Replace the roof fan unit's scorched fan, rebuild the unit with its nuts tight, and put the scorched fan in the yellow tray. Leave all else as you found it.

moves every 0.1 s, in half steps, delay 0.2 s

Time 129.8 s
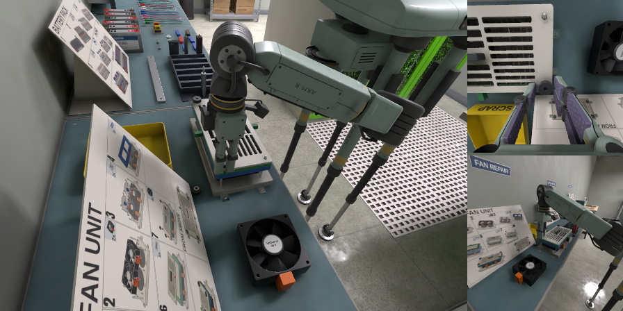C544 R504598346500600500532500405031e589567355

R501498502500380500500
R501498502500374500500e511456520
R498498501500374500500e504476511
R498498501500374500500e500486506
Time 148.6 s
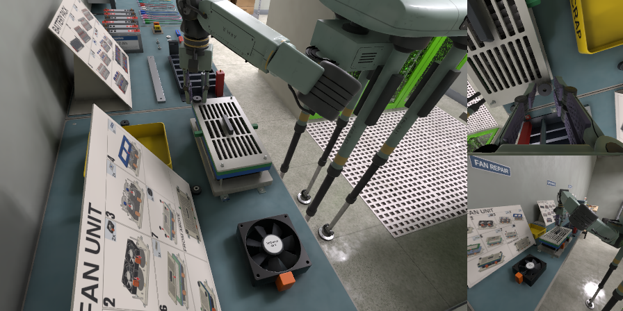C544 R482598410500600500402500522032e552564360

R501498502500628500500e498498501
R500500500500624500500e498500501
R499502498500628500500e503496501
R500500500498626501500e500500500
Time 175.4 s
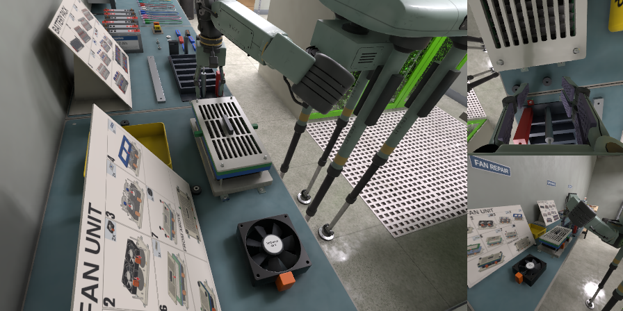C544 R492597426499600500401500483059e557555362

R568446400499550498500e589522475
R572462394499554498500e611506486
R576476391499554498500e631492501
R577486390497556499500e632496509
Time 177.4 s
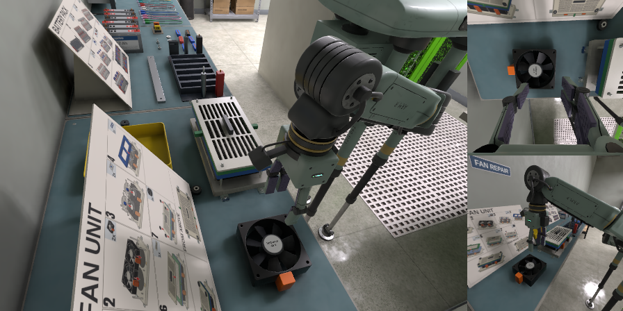C544 R534594311500600501471499596059e603564359

R498556494
R498536501
R498518501
R498508501
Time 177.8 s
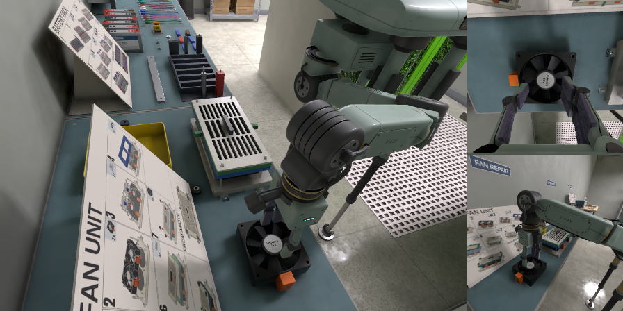C544 R534608307500600500471500596059e606569358

R500504500
hold
hold
hold
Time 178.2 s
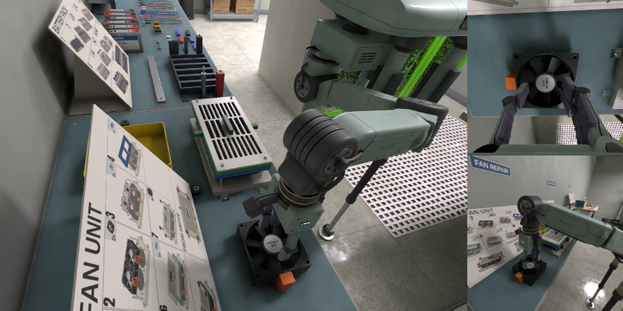C544 R534610307500600500471500596059e606570357

R498502501
R498506501
R498510501
R498510501
R498510501
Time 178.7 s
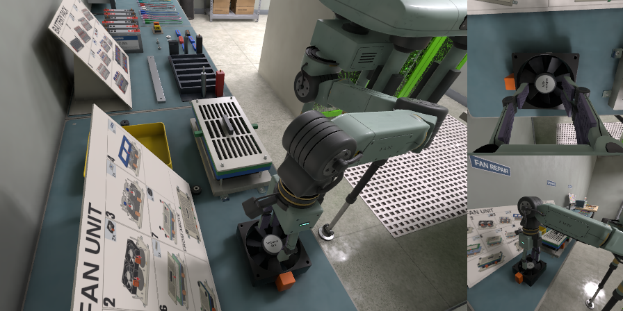C544 R534611307500600500471500596059e606570357

R498510501
R498512501
R500512500
R500510500
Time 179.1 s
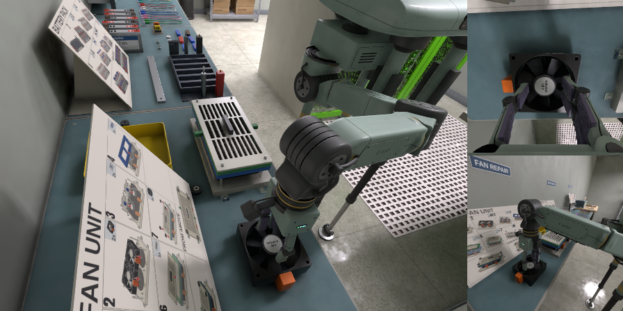C544 R533613307500600500471500596059e606571357

R500510500
R500508500
hold
hold
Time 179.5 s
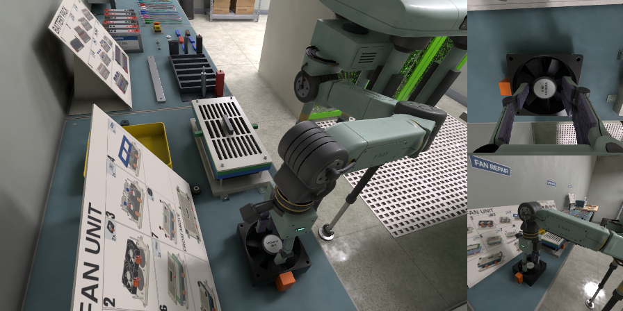C544 R533615307500600500471500596059e607572357

R500500500500500500460
R500500500500500500460
R500500500500500500460
R500502500500500500460
R500502500500500500460
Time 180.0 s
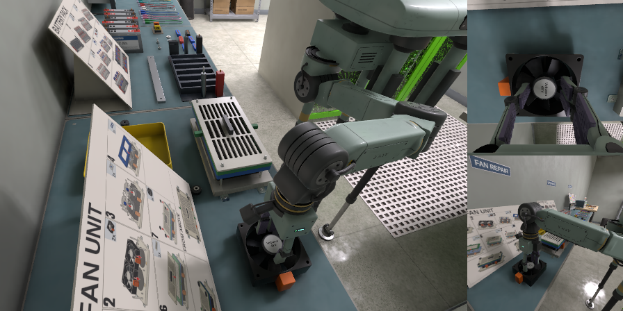C544 R533615307500600500471500596048e607572357

R498502501502500499490
R498502501502500499490
R498502501500500500490
R500500500501498502500
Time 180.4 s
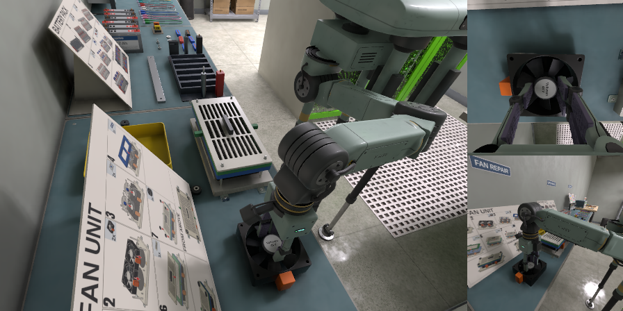C544 R533615307501600500471500596044e606572357

R499490503501482502500
R497478503500460500500
R492474507500442500500
R487478511500434500500
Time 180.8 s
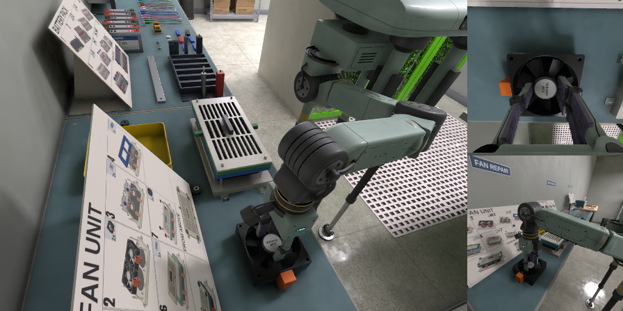C544 R533613307500600500458500591044e606571357

R484484514500430500500
R482490516500428500500
R484494516500428500500
R482496515500428500500
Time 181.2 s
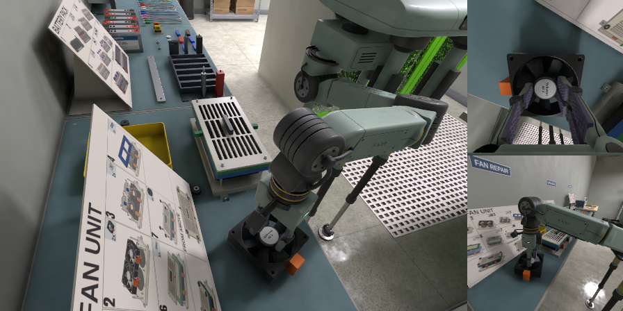C544 R530610310500600500421500561044e604567358

R482496515500430500500
R482496516500428500500
R484498516500430500500
R482500515500428500500
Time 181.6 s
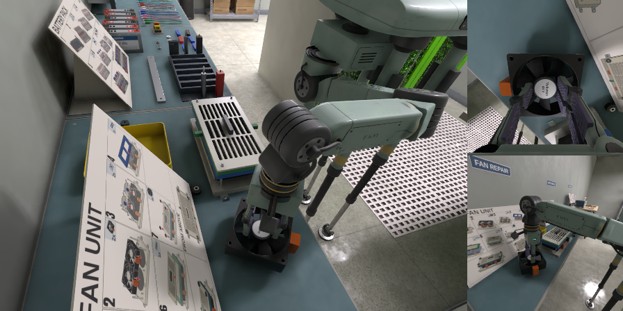C544 R526610313500600500401500515044e603563359

R482504516500430500500
R484506516500430500500e496502499
R489508510500438500500e500518494
R493512504500450500500e500516494
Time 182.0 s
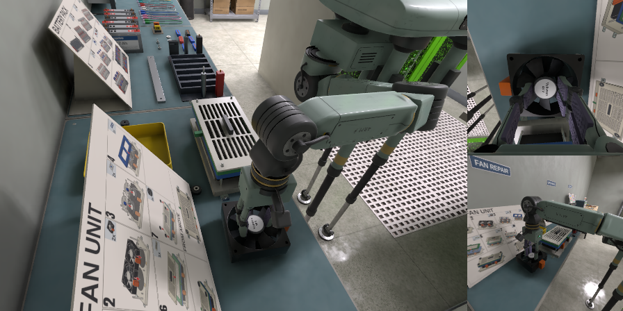C544 R523611316500600500406500465044e601561359

R497520503500470500500
R499520503
hold
R502502499
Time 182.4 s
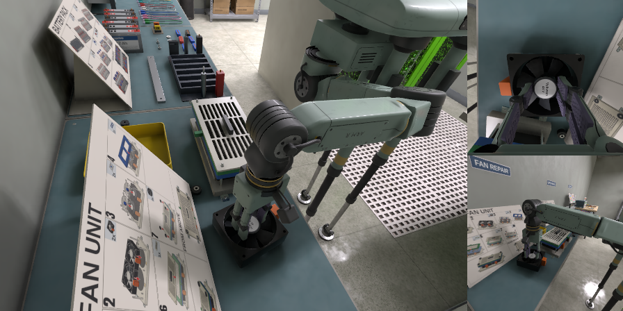C544 R522615317500600500417500444044e602564358

hold
hold
R500502500500498500512
hold
hold
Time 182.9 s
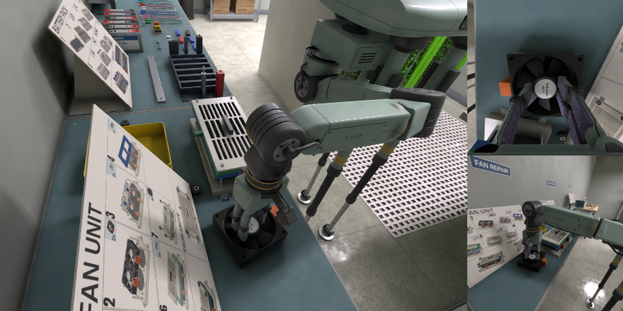C544 R522615317500600500417500444044e602564358

hold
hold
hold
R500486500
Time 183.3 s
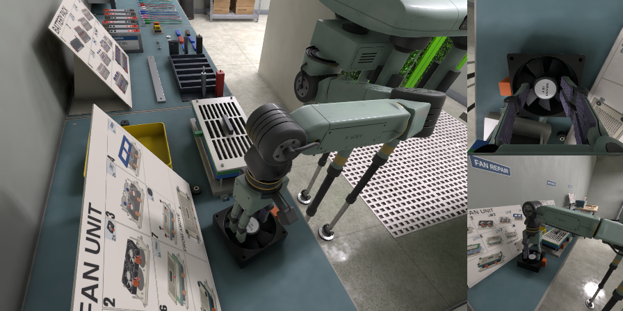C544 R522615317500600500417500444056e602564358

R499458503500502500500
R496428518500506500500e492476509
R489408544500510500500e494482506
R483410575500512500500e495490504
R474426601500512500500e496494501
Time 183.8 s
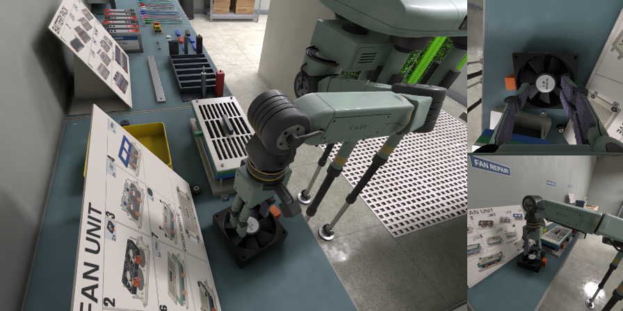C544 R521605319500600500416500446056e601560359

R471448617502512499500e494494502
R469464624502514499500e489498497
R471478628502514499500e485496499
R469488630502514499500e475500494
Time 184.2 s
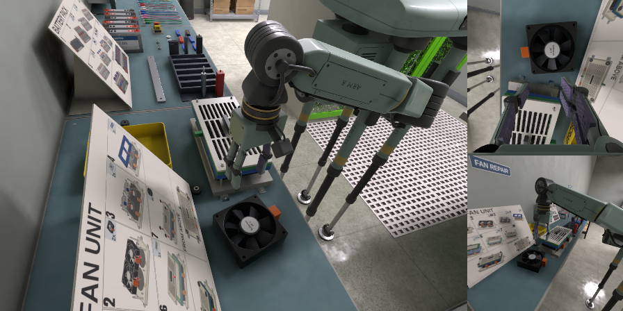C544 R516591340500600500412499453056e600559360

R468494633502512499500e469496496
R469500628502512499500e463492495
R473510616502512499500e460500492
R478524592502510499500e463508491
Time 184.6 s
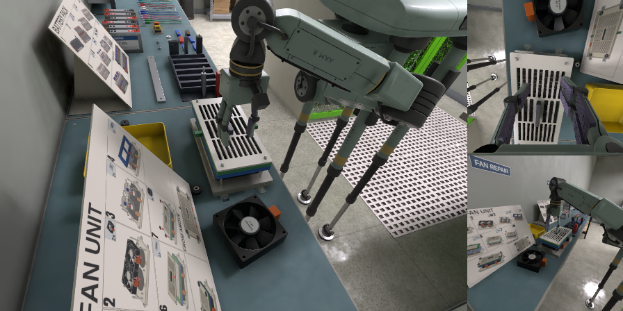C544 R510588366500600499408499462056e594558359

R486536559
R492538528502502499500
R497532509503502501500
R500524500
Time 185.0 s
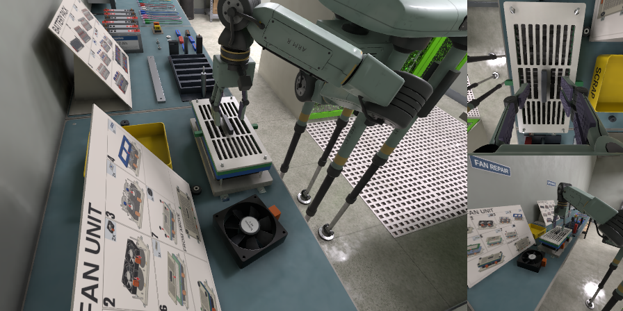C544 R506593383500600499406500467056e589559358

R500516500
R500508500
R500504500
hold
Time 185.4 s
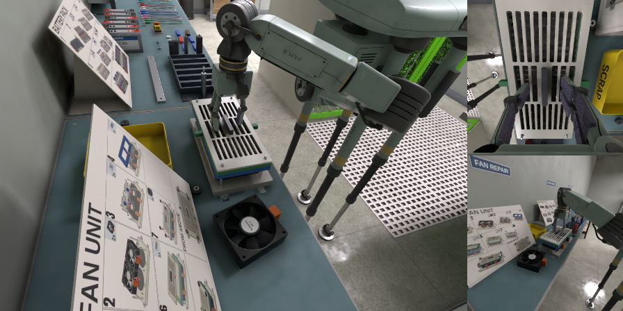C544 R506598383500600500405500468056e589561357

hold
hold
R500500500500500500460
R500500500500500500460
R500500500500500500460
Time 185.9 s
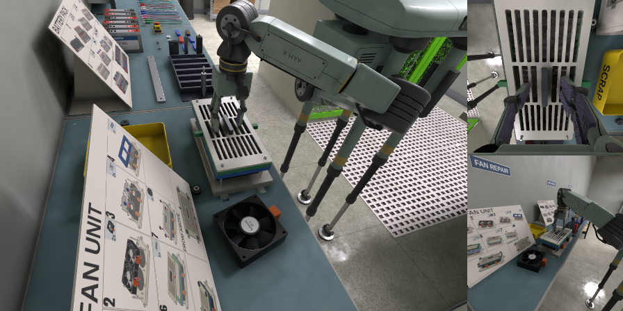C544 R506598383500600500405500468056e590561357

R500500500500500500460
R500500500500500500460
R500500500500500500463
hold
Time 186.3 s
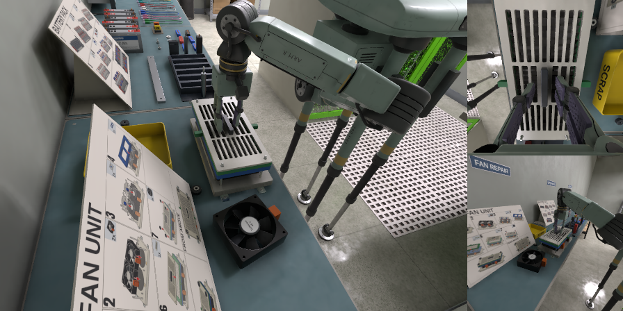C544 R506598383500600500405500468028e590561357

hold
hold
hold
hold
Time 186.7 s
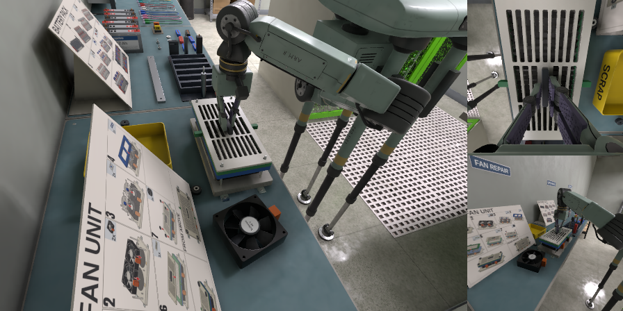C544 R506598383500600500405500468012e590561357

hold
R500488500
R501464497500502500500
R509448482500510500500
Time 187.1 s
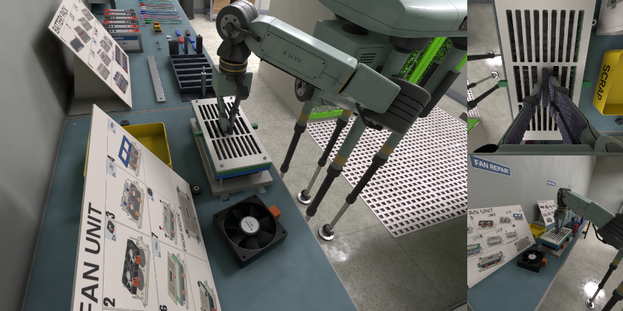C544 R506598383500600500405500468011e590561357

R524446452500522500500
R541462421500530500500e541506503
R553478398500536500500e563496513
R560492388498540501500e569496517
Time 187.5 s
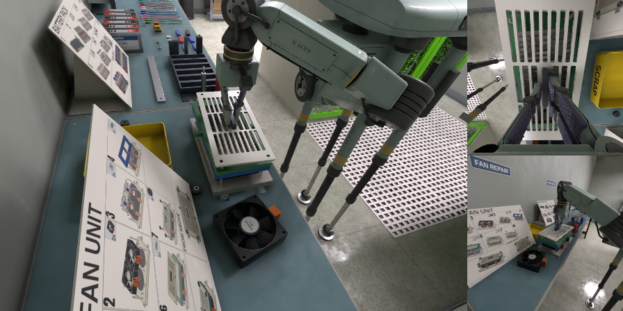C544 R511588374500600501402500480011e593560358

R562498383497540499500e563500517
R560500383497540499500e551504515
R559502386499540498500e540500514
R561504385498540501500e534496514
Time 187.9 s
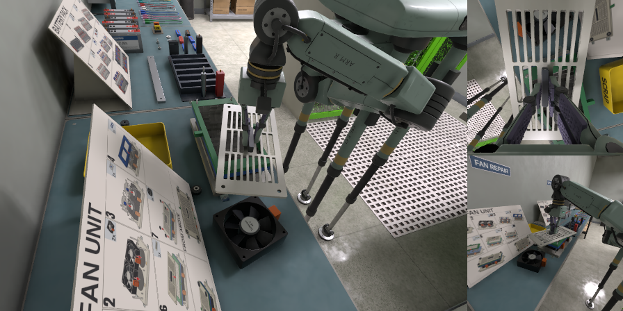C544 R523587351500600501400500509011e606560361

R561508385498540501500e525506506
R562512383498540501500e519500506
R559518386497540499500e509504501
R558524388497540499500
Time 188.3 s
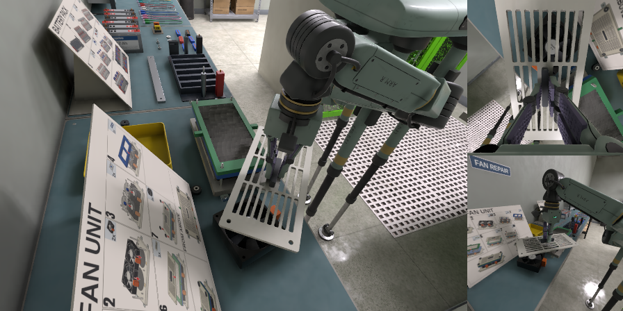C544 R535589327500600501407499537011e611561363

R558534388497540499500
R555548391498540501500e492520488
R550562397498540501500e493516492
R543576414497540499500
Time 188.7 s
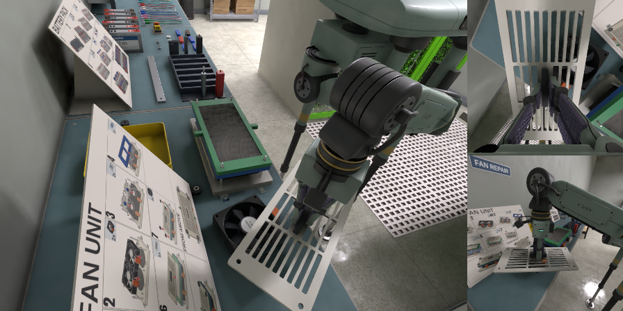C544 R547596305500600501421499561011e611565361

R532588437497536499500
R518584460498530501500
R508568479498522501500
R500544494498514501500
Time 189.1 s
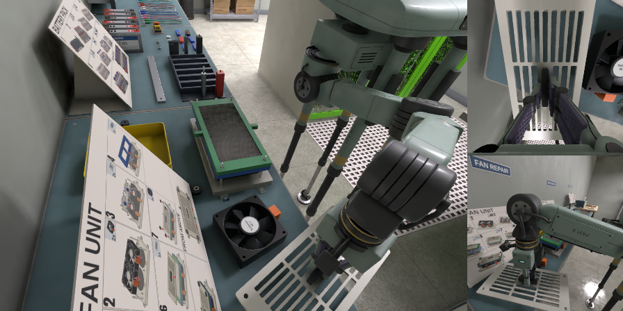C544 R555612291500600501439499579011e611573358

R498530501
R498520501
hold
R500500500
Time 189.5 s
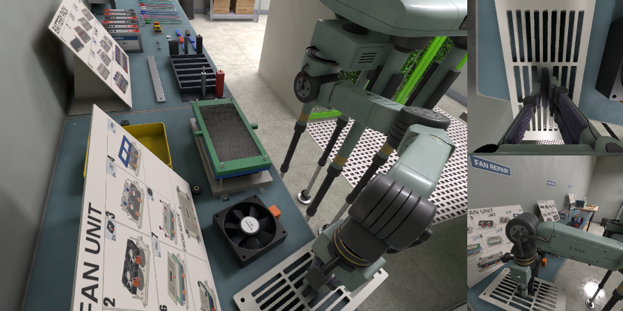C544 R555620290500600500444500583011e612576358

hold
hold
R500502500500500500526
hold
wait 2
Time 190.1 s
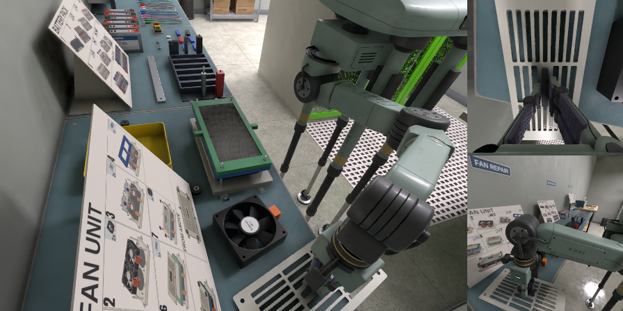C544 R555620290500600500444500583015e612577358

hold
hold
R500484500500512500500
R498456501500536500500
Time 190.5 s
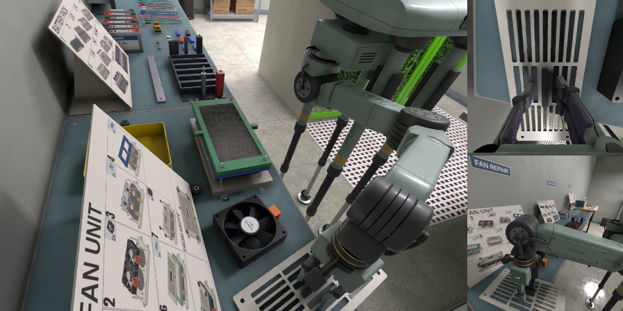C544 R555620290500600500444500583038e612577358

R485424505500566500500
R466398511500594500500
R442396521500610500500
R418408531500618500500
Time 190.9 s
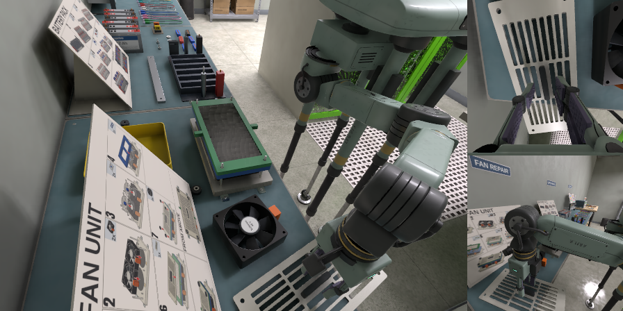C544 R553609291500600500473500596038e607571358

R395434539500622500500
R384462543500620500500
R375480550500622500500
R376492558498622501500
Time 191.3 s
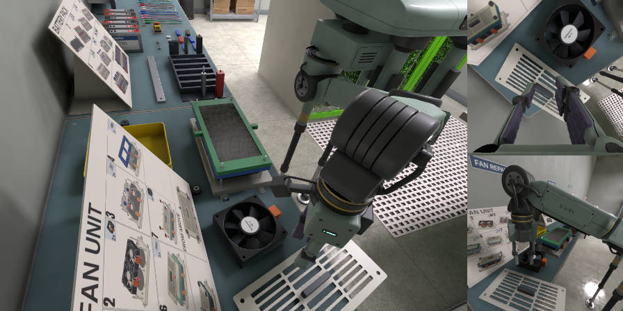C544 R535593297500600500552500585038e593564356

R385498574498622501500e447494499
R401500588500620500500e463488504
R412500605500622500500
R424504614501622502500
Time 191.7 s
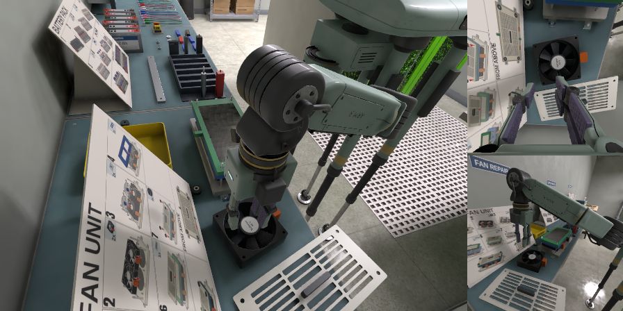C544 R511591310500600499599500516038e581563356

R436518612503618501500
R444534605502614499500e487508498
R455558587502588499500e491510497
R470582561500546500500e501526491
